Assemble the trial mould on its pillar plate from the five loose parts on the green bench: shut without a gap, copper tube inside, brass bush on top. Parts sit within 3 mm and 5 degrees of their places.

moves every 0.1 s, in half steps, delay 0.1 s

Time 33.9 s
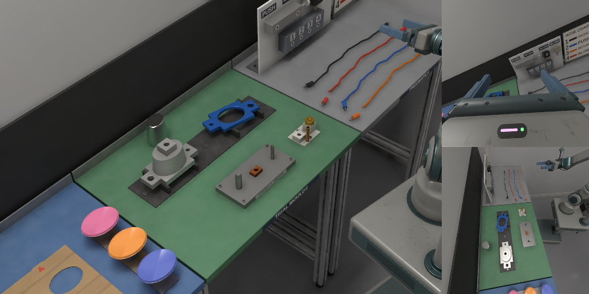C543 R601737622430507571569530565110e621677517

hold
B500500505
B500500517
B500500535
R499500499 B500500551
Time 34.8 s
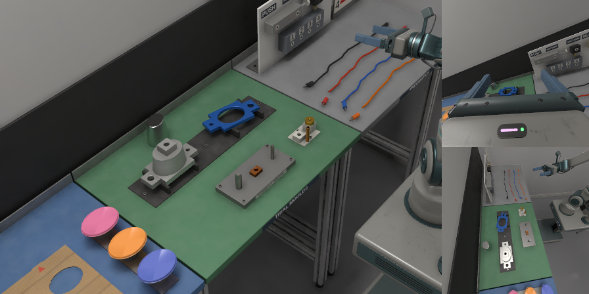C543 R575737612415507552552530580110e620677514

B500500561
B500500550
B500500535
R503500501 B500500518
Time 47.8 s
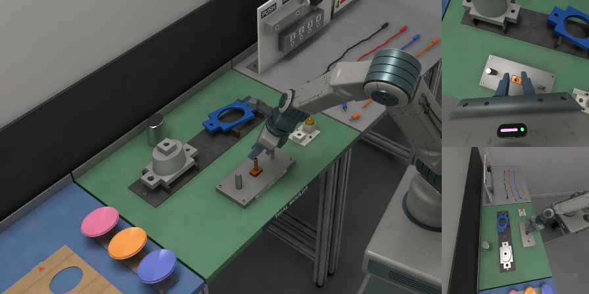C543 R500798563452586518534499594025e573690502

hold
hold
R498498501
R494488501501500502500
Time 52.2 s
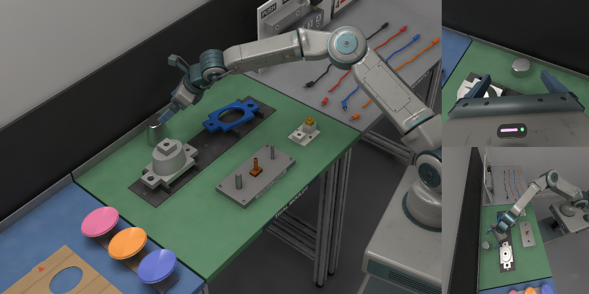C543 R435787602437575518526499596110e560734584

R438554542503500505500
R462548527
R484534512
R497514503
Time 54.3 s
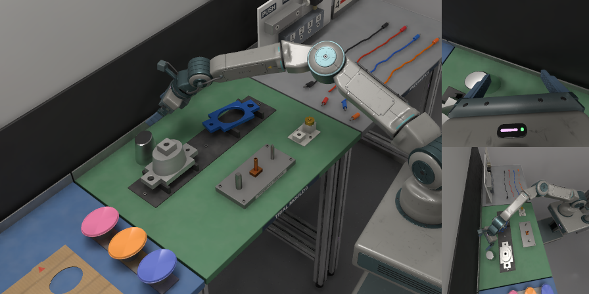C543 R428798613435573521529499596110e553740590

R501500434500492500500 B515500477
R498500428498492501500 B515500477
R498500425497490499500 B515500478
R495498423499490498500 B515500479
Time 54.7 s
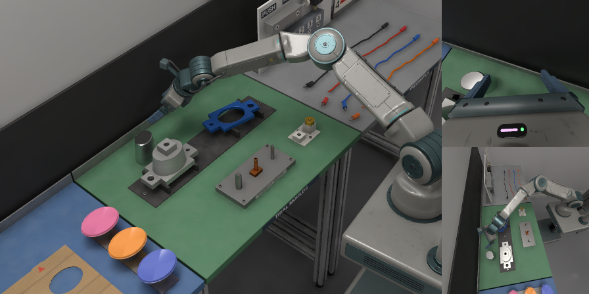C543 R430798615435573521530499595110e554734596

R492500427500492500500 B514500481
R491500432500492500500 B512500483
R492500438500492500500 B510500485
R491500445500494500500 B508500488
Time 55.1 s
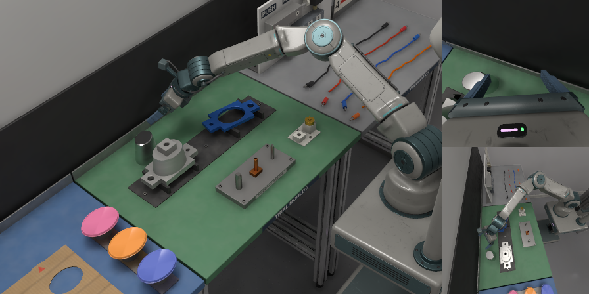C543 R429798614435573520529499596110e552730599

R490500455500494500500 B506500492
R491500464 B504500496
R490498473500496500500
R492500479500496500500
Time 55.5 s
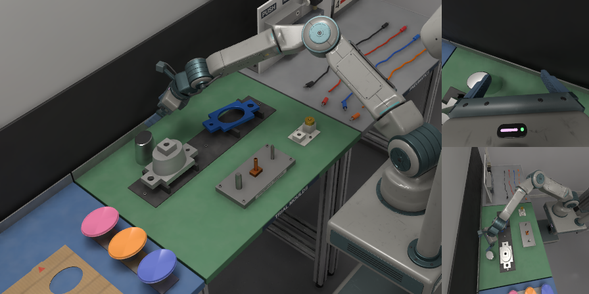C543 R427798610435573519527499596110e550729599

R495500486
R497500492
hold
hold
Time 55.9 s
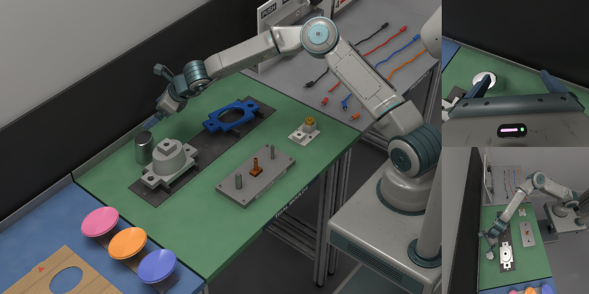C543 R426798608435573519526499596110e549729598

hold
R498496497499500496500
R495492489497500490500
R488490474494500482500
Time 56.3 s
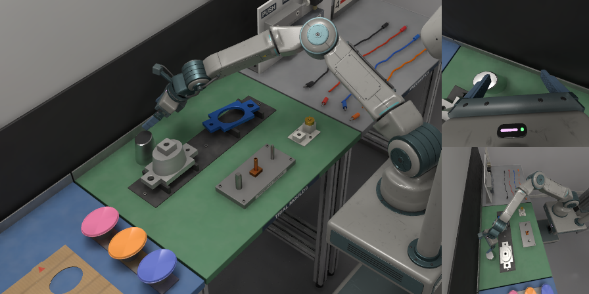C543 R425797606438577518526499596110e548730598

R483494463492500472500
R477498452490502465500
R475504446490502463500
R477506448490500465500
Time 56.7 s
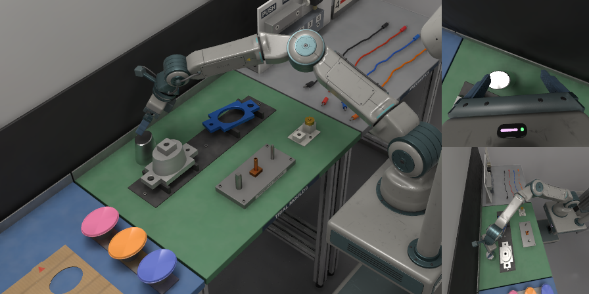C543 R421796597457589512527500596110e535737589

R481510454491500467500
R488512469493500478500
R494512482497500485500
R500506497
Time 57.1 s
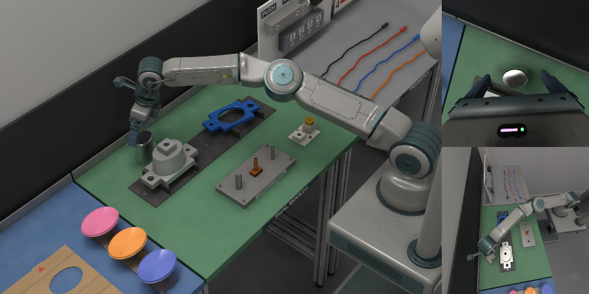C543 R418799590473596507526500597110e521748574

hold
hold
R501500502
R500500500
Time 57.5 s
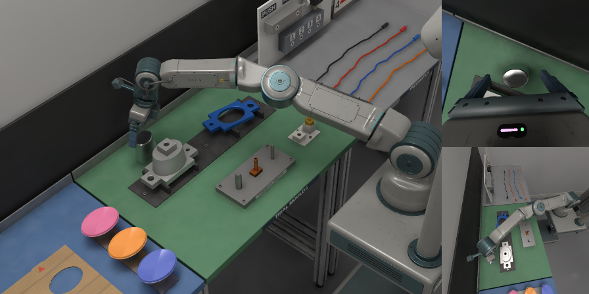C543 R418799590474596507526500597110e521749574

hold
R499500498
R500504497
R499514496
R500532497
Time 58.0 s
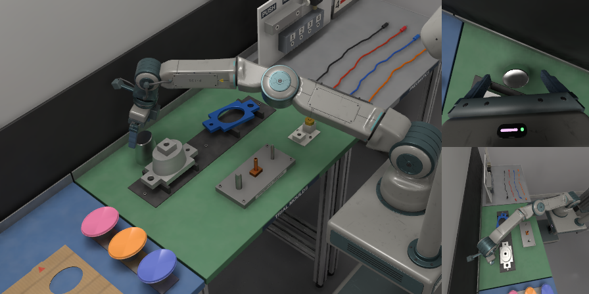C543 R418800589474596507526500596110e521749574

R500556497
R500570500
R500572500
R500562500
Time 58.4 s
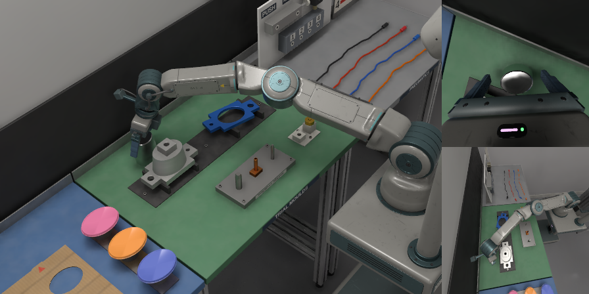C543 R418812589474596507526500596110e521754577

R501544502
R503526500
R500510500
hold
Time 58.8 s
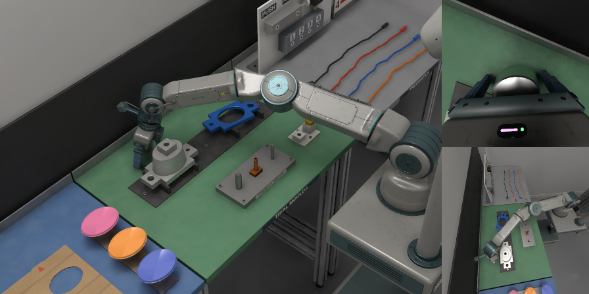C543 R418821589474596507526500596110e521756578

hold
R500498500500500500460
R500498500500500500460
R500500500500500500460
hold
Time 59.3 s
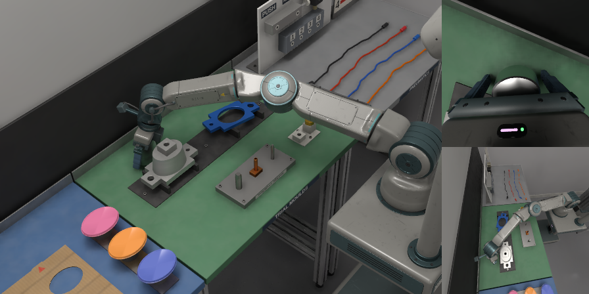C543 R418821589474596507526500596110e521756578

hold
R502498499500500500460
R502498499498500501490
R500498500498500501490
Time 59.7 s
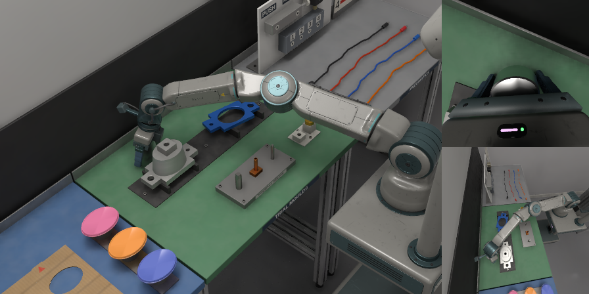C543 R418821589474596507526500596090e521756578

R500498500500500500490
hold
R500498500
hold
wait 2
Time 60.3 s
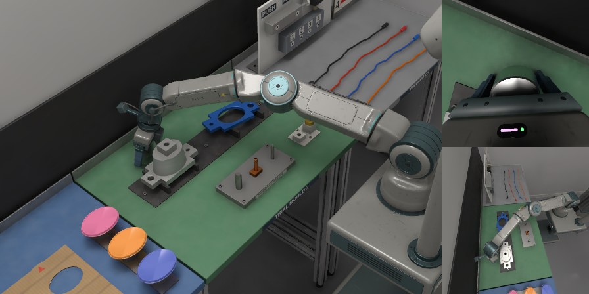C543 R418821589474596507526500596090e521756578

hold
R500486500
R504468502
R519440506498504501500
R538418512500508500500
R560414518500512500500
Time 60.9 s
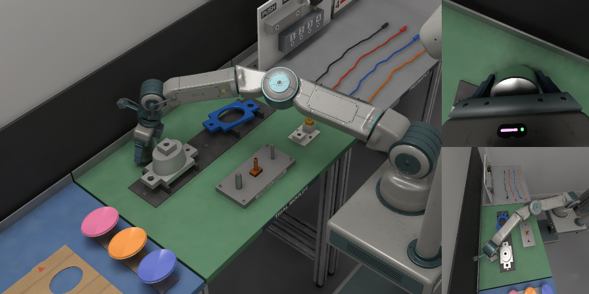C543 R420813590474596507528500596090e525748582

R580426521500514500500
R595440522500516500500
R603448516499514498500
R605458508497514500500
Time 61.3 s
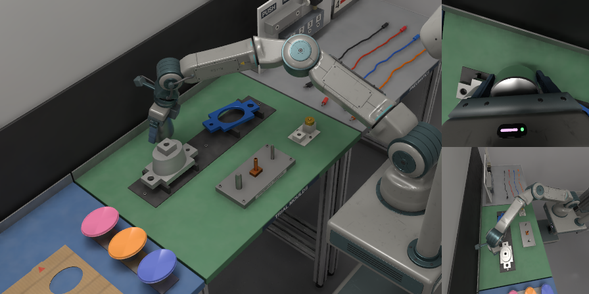C543 R440797595475596511539500592090e543729592

R607466501497516500500
R610472491499516498500
R609476480500514500500
R606482465500514500500
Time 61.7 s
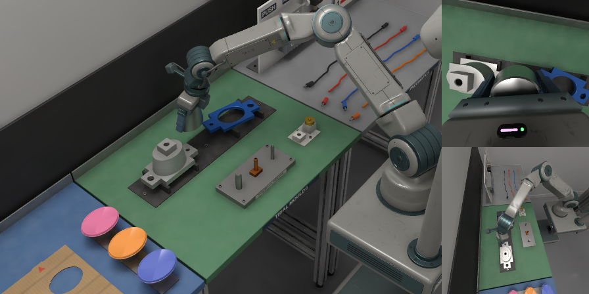C543 R460792594476596513548500588090e562712595

R603486454499516498500
R596492442499516498500
R590498434499514498500
R583504424499514498500
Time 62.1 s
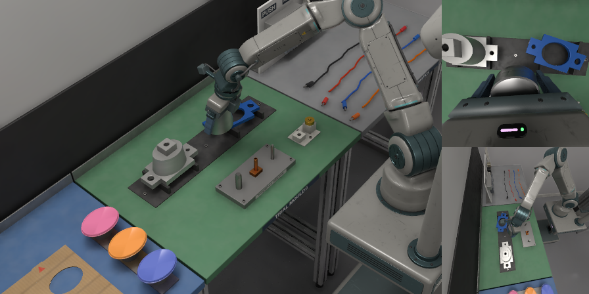C543 R481791584477596516557500582090e576698586

R577510422499516498500
R567518422500514500500
R555526430500512500500
R537528453
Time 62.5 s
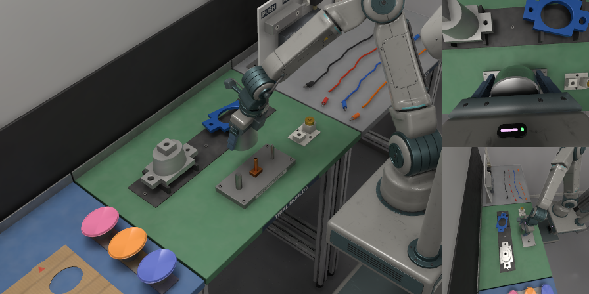C543 R498795567479596519567500575090e581688573

R519524476
R509512491497500500500
R503502498
hold
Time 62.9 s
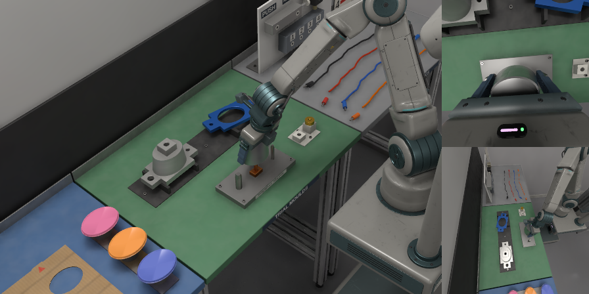C543 R501799564480596518567500574090e580688572

hold
hold
R499496498
R500500497502502499500e495504506
R502508499e488508507
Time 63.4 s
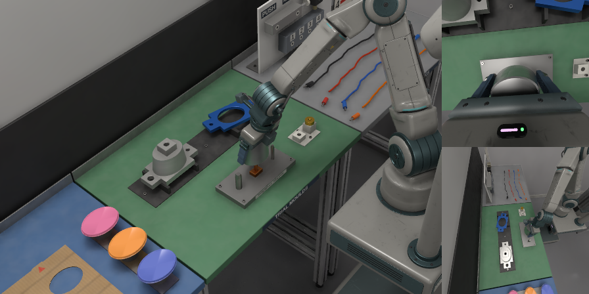C543 R501799563480596519568499574090e579689572

R503518500502500499500
R503524500
R502528499
R502532499
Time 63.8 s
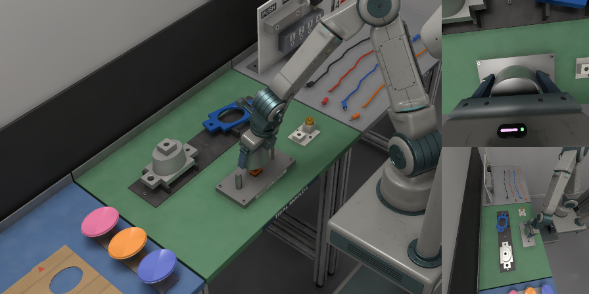C543 R501806564481596519568499574090e576690574

R502534499
R502534499
R502530499
R502526499
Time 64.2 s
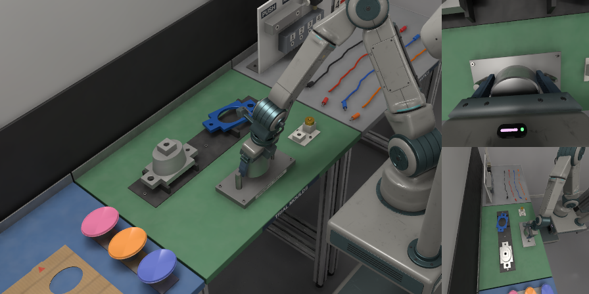C543 R501813564481596519568499574090e570693576

R502520499
R502516499
R500510497
hold
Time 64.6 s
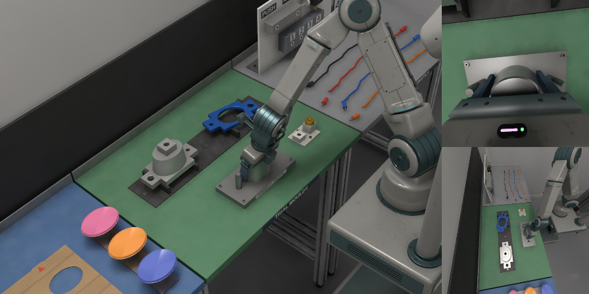C543 R501816564480596519567499574090e567695576

hold
R500502500499500498510
R500500500499500498506
hold
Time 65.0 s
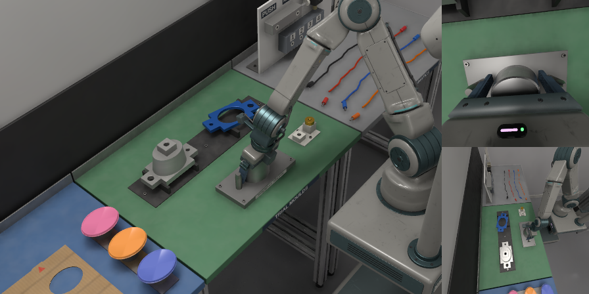C543 R501816564481596519567499574096e567695577

hold
hold
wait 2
R500488500
R500472500
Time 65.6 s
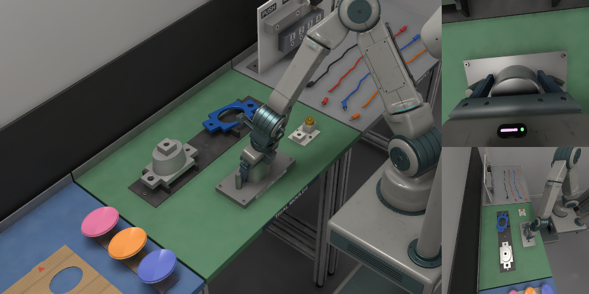C543 R501816564481596519567499574096e568695577

R501446502
R501426502500502500500
R499422508500506500500e551474482
R494430519497514502514e545482490
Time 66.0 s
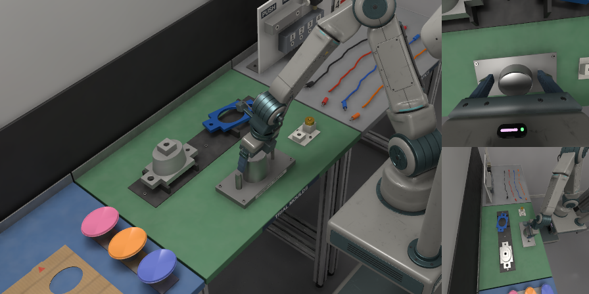C543 R501800565481596519570499572097e577689573

R487444547490536503500
R482456573482560503500
R476472589480576503500
R474484596481580504500
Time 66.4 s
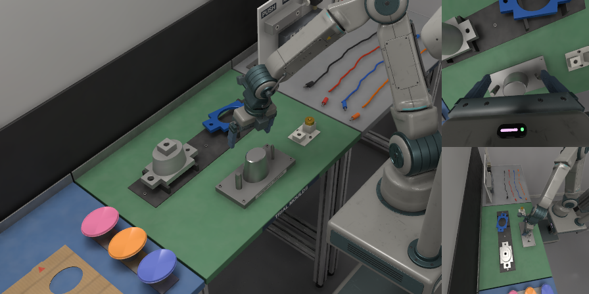C543 R497792578486598515591507540110e581690576

R472496597482580503500
R474504601483580500500
R476512599484580499500
R476520597487580499500
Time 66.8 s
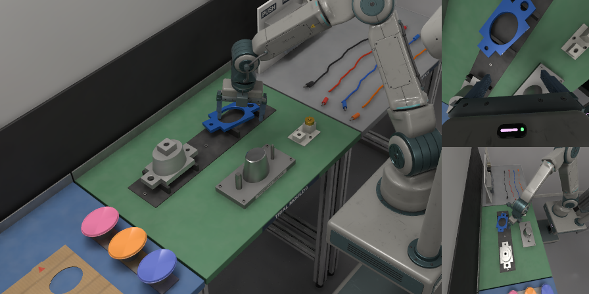C543 R491793601493599508596509473110e576697584

R476530592489582498500e457552544
R477540587489580495500
R482552573491574494500
R487558554494564495500
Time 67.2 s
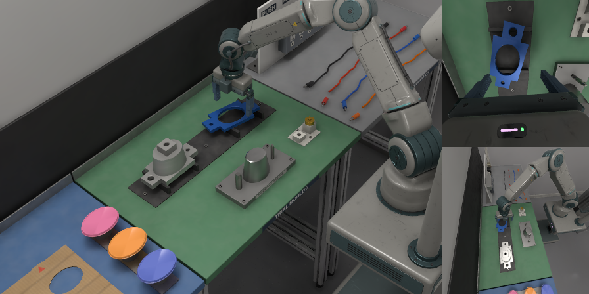C543 R487800617499600502571503429110e566708593

R492550530498542497500
R497534512499518498500
R500516503500504500500
hold
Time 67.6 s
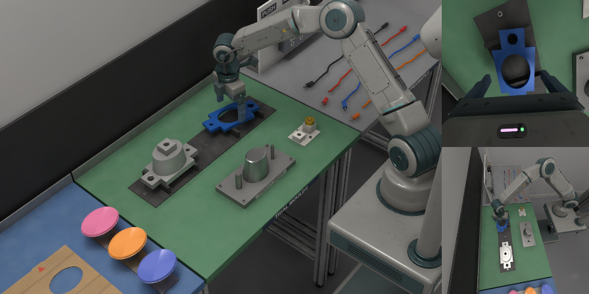C543 R485808621501600501555500417110e562714596

hold
hold
R500506497498500501500
R500514497
R500520497498500501500
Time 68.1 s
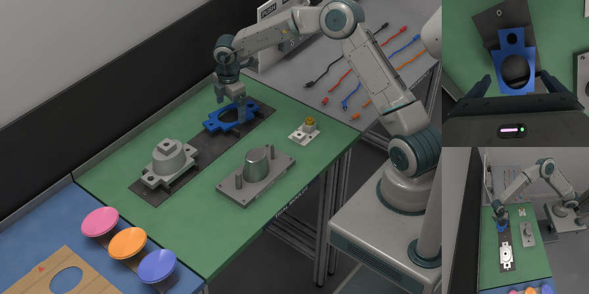C543 R486810620501600500555500417110e562714596

R499522498
R500518500
R500512500
hold
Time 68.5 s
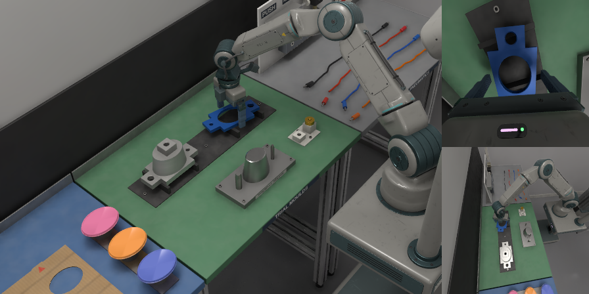C543 R485814620500600500556500417110e561716597

hold
R501500502500500500460
R501500502500500500460
R500500500500500500460
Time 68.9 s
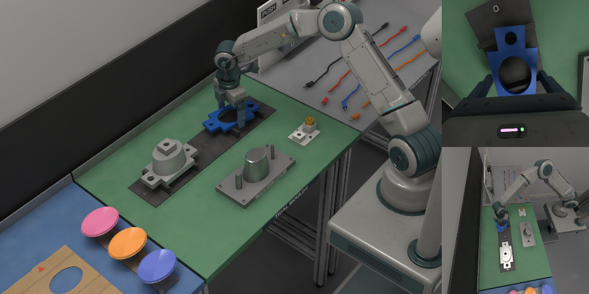C543 R486814620500600500556500417090e561716597

R500500500500500500490
R500500500500500500490
R500500500500500500490
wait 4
R500486500
R500472497500496500500
R503456488500476500500
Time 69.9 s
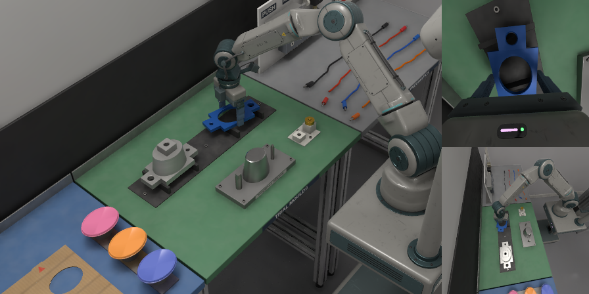C543 R485811620500600500556500417090e561715596

R508448474500454500500
R512452462500430500500
R513460453500414500500
R515468449500408500500
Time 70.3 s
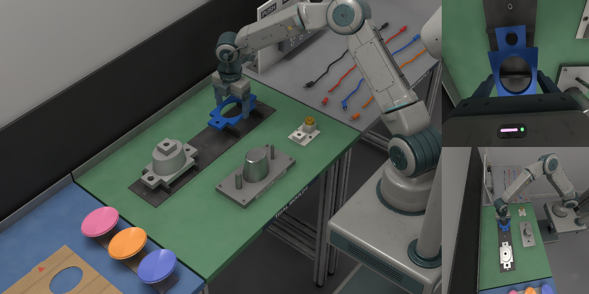C543 R488802613500600500588500453090e567709595

R515472447500406500500
R516476444500404500500e529490506
R516478444500404500500
R517480445500406500500
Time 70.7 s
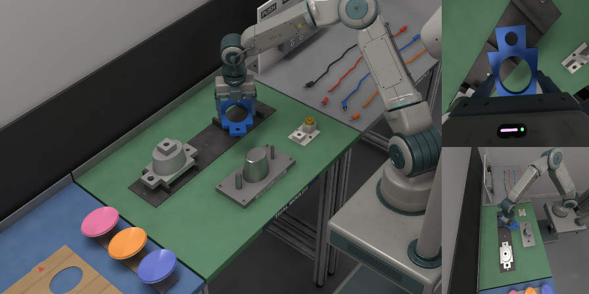C543 R491797601500600501598500521090e574706595

R516482444500406500500
R516484441500406500500
R516486441500406500500
R517488443499406498500
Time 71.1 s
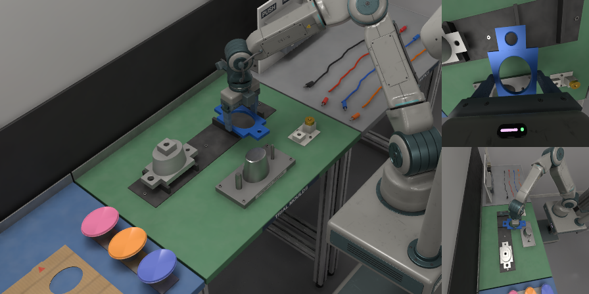C543 R495793587500600501554499584090e578705596

R516490441499406498500e513514521
R516492441498406501500
R518494440498404501500
R518496440500404500500
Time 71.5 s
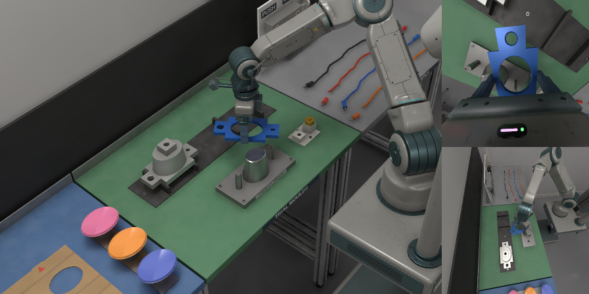C543 R499792577499600500495500600090e581708600

R516498441500406500500
R516504444500412500500
R515508449500422500500e488530521
R510514463500446500500
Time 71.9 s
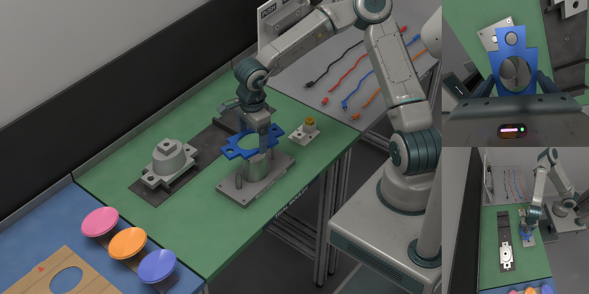C543 R502793565499600500435499576090e579713604

R506518478499470498500
R505512489
hold
hold
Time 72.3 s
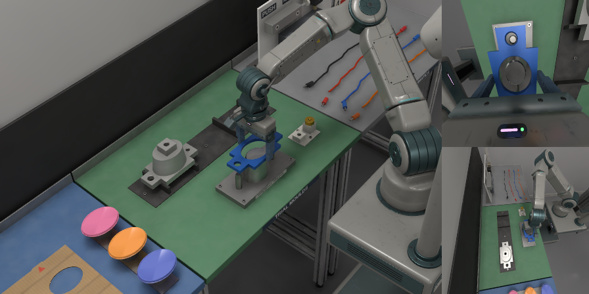C543 R503795562500600500426500567090e578715605

hold
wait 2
R500506503
R500516503503500500500
R500528503
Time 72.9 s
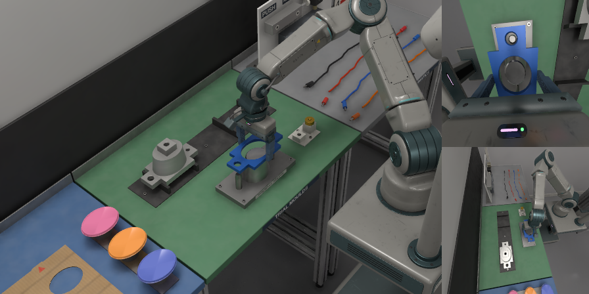C543 R503798562500600501426499567090e577715605

R500532500
R500532500
R502530499
R502532499
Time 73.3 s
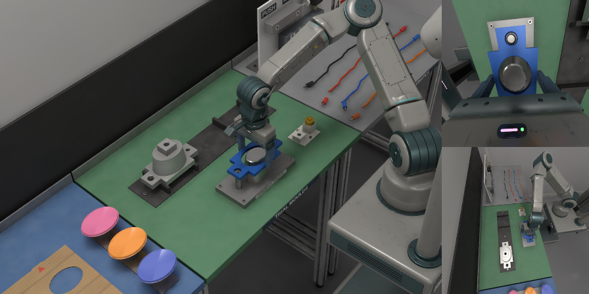C543 R503804562500600501426499567090e575718606

R500534500
R500538500
R500538500
R500534500
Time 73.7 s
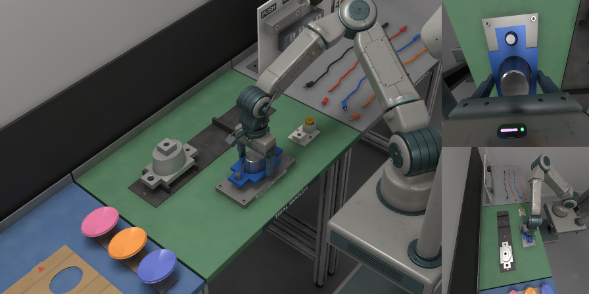C543 R503813562500600501426499567090e572721607

R500526500e489520508
R500520500e491518509
R500514500e495510504
R500506500e497502500
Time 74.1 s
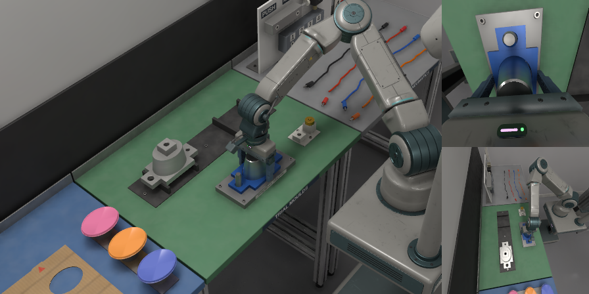C543 R503817562500600501426499567090e570724608

R500502500500500500500
hold
hold
R500502500500500500515
R500500500
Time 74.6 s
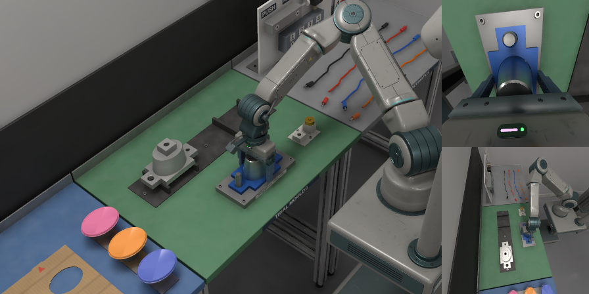C543 R503817562500600501426500567092e570724608

hold
hold
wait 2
R501486502
R501468502
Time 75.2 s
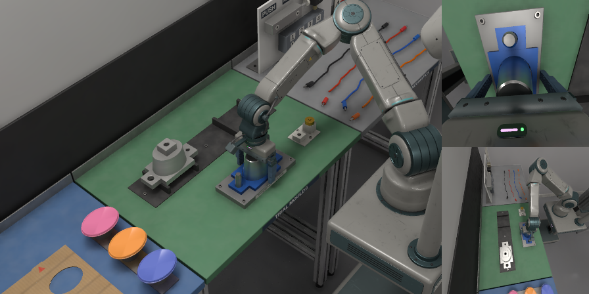C543 R503816562500600501426500567105e570723608

R500442500
R496422501
R480418503496500505500
R458422504488500511460e515496504
